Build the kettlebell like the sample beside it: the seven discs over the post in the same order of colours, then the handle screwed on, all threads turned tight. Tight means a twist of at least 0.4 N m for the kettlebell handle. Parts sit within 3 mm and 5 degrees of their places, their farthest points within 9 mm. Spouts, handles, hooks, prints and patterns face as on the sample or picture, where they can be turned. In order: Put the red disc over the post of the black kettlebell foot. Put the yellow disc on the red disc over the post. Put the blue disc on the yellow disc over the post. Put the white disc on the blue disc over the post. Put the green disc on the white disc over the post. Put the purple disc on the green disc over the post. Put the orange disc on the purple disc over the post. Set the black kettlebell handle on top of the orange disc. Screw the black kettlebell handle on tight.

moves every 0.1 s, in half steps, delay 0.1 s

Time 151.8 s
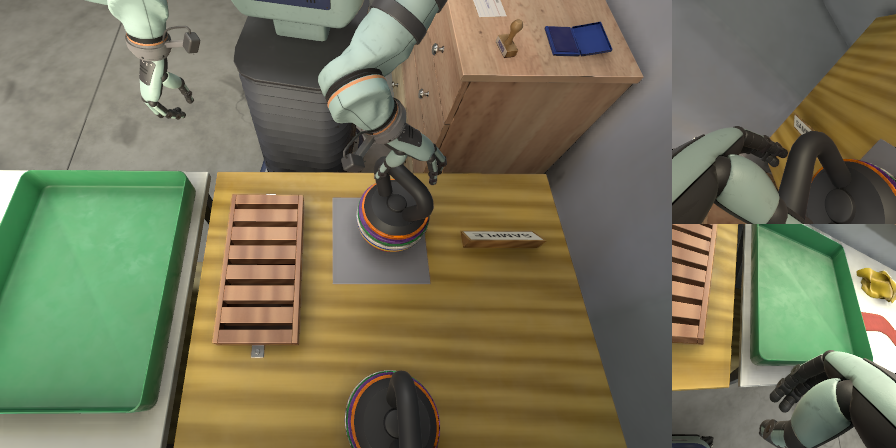C565 R432635371529591529435541436017t513524604i520554605m505554605e368575407 L534632329501600500400501502078t513506605i520416606m505415605e547547379

L503520503499528501500e527516492
L502506504499544501500e551518498
L501498501500556500500e567522502
L501496501500550500500e564526502
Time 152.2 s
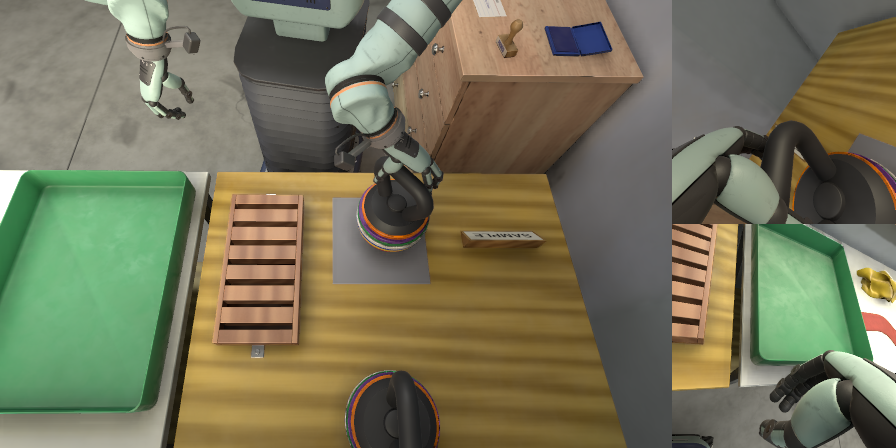C565 R432634371529591529435541436017t513524604i520554605m505554605e368575407 L534635329500600500406500533079t515506605i519415605m505415605e557550379

L501498501500538500500
L500498500500534500500t493498500i502502500e544524503
L499498499500534500500e548530501
L500498500500536500500t489498500i505503501
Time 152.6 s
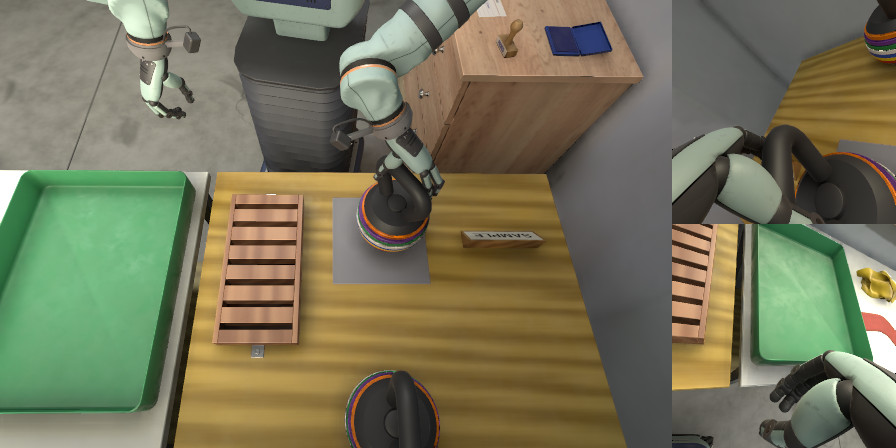C565 R432634371529591529435541436017t513524604i520554605m505554605e368575407 L534635329500600499416501554080t523507604i514414604m505415605e567554380

L500498500500538500500t487498500
L497498500501540501500t482498500i509503501
L497498503501542501500t481497500i509504501
L497498503501542499500t479497500i510504502
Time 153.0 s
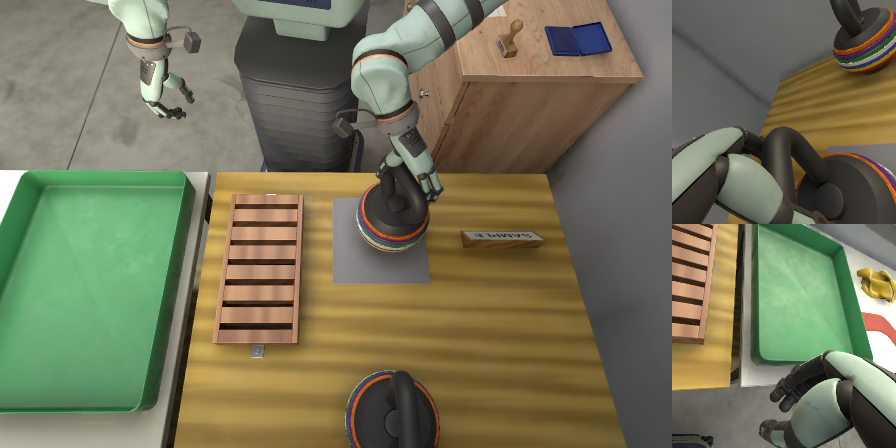C565 R432635371529591529435541436017t513524604i520554605m505554605e368575407 L534635328500600499431501572079t525506604i514415604m504415605e574557383

L497498503501540499500t478498500i510504502
L499498504501540501500t478497499i510504502
L500498503501540501500t477495499i510507502
L500500503500528500500t476492499
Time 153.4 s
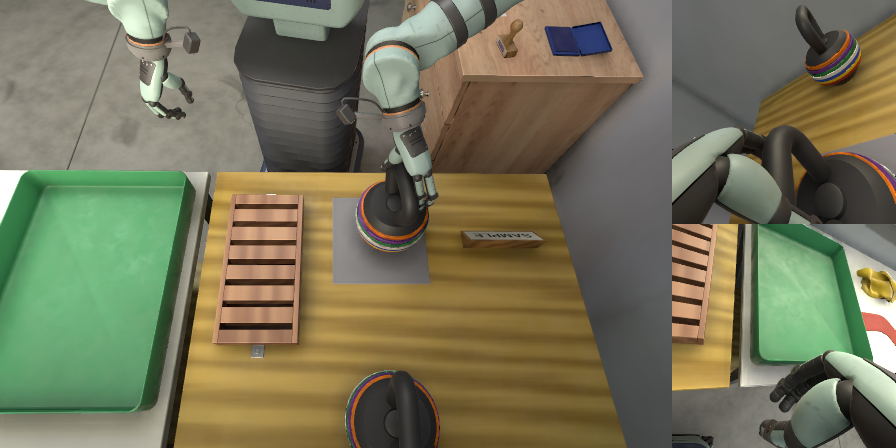C565 R432634371529591529435541436017t513524604i520554605m505554605e368575407 L534635328501600500449501586081t518511603i517412604m505415605e580560385

Lt479491499i510509502
L500498503t481491499i509509502
Lt485491499
L500498503501504501500t487495499i507505502m500497500
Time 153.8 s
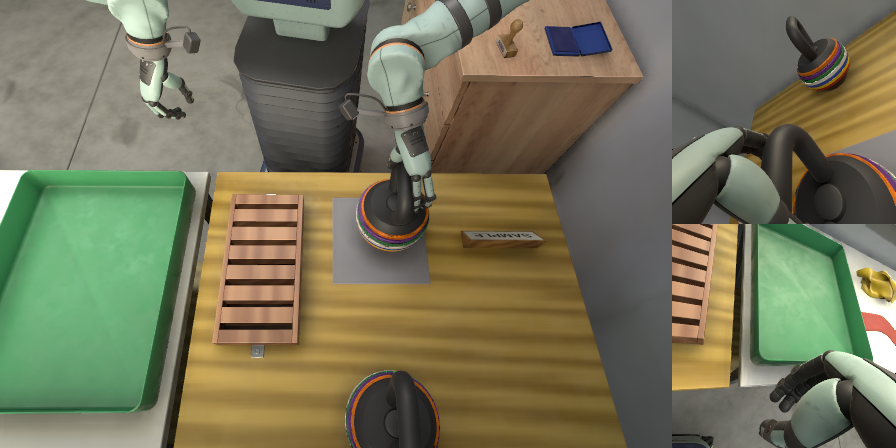C565 R432635371529591529435541436017t513524604i520554605m505554605e368575407 L534635328501600499452501587080t510508604i521415605m505415605e581561386

L499498504501476501500t487497499i507502501m500495500
L499496504501448501500t488498499i506502501
L500480506501454501500t493498499i503503501
L503460506501474501500t497499500i500501500
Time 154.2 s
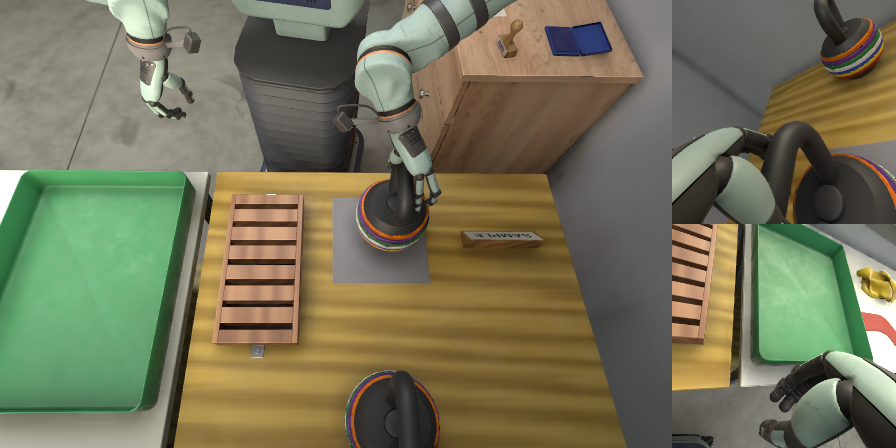C565 R432635371529591529435541436017t513524604i520554605m505554605e368575407 L534633328500600499428501569081t499506602i528416606m505411605e574557383

L510436507500488500500t506502501i495496499
L520420511t512504501i494495499
L530416515t512503501i493496499e535494536
L536422517t508502500e542504537
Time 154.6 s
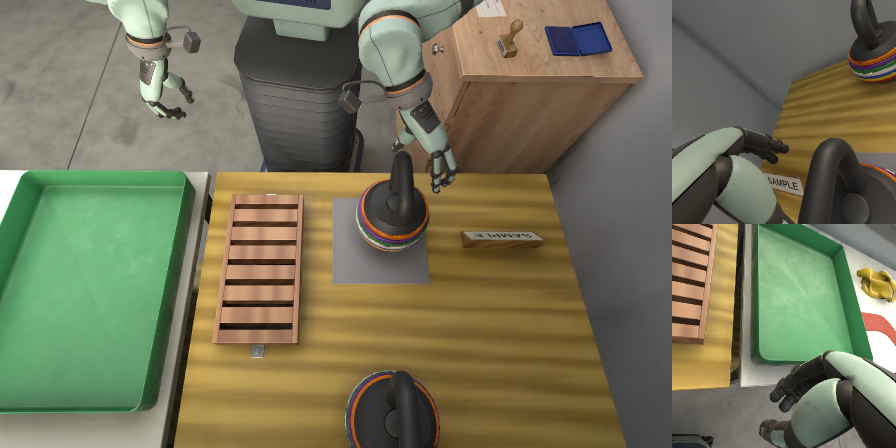C565 R432634371529591529435541436017t513524604i520554605m505554605e368575407 L538618330500600499424500565081t509509603i523411604m505410605e578553390

L539434517t504501500e541512530
L535446516e533514523
L524462512
L514476508
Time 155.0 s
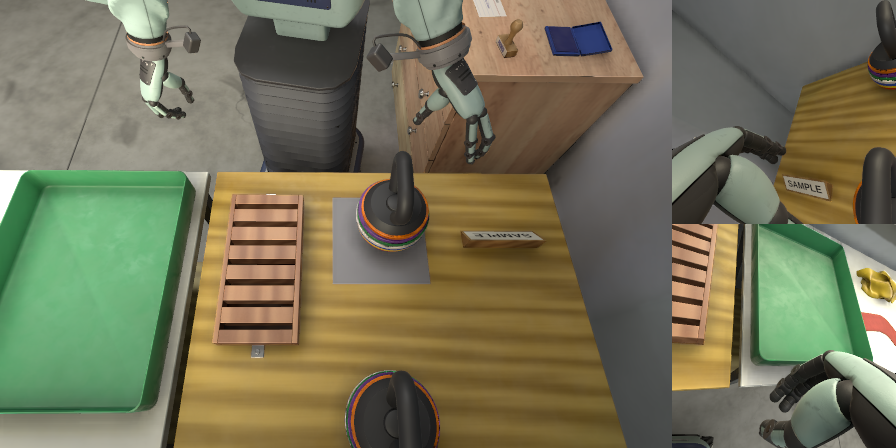C565 R432634371529591529435541436017t513524604i520554605m505554605e368575407 L546606333500600499424500566081t513510603i520412605m505410605e586555396

L506486505
hold
hold
hold
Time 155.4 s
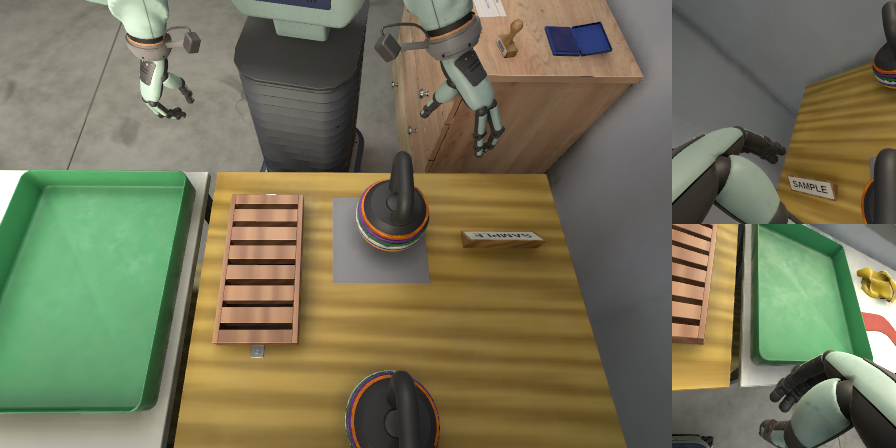C565 R432634371529591529435541436017t513524604i520554605m505554605e368575407 L547605333500600500424500565081t513510603i520412605m505410605e587555397

hold
hold
hold
hold
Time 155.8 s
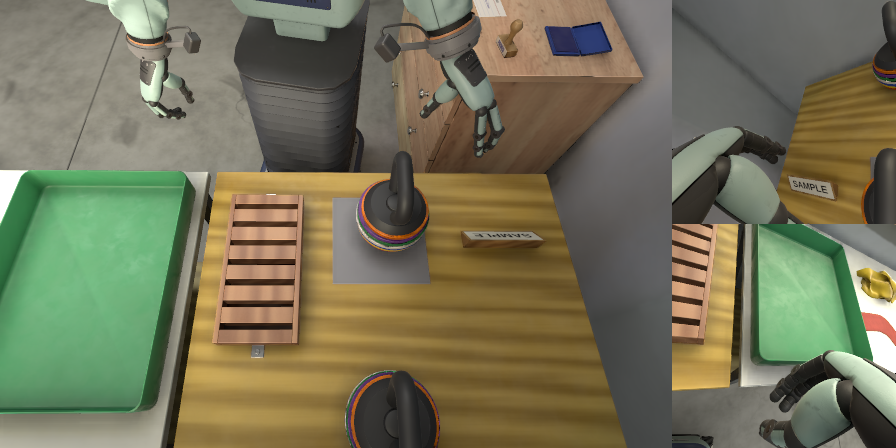C565 R432634371529591529435541436017t513524604i520554605m505554605e368575407 L547605333500600500424501565081t513510603i520412605m505410605e587555397

hold
hold
hold
hold
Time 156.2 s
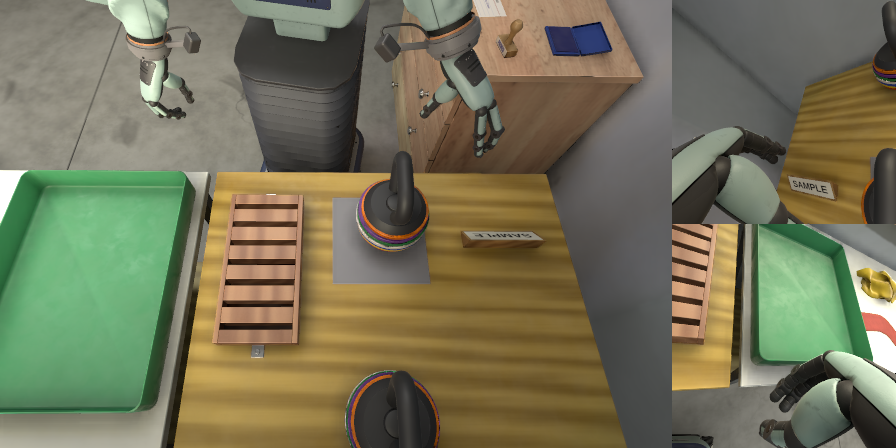C565 R432634371529591529435541436017t513524604i520554605m505554605e368575407 L547605333500600500424501565081t513510603i520412605m505410605e587555397

done
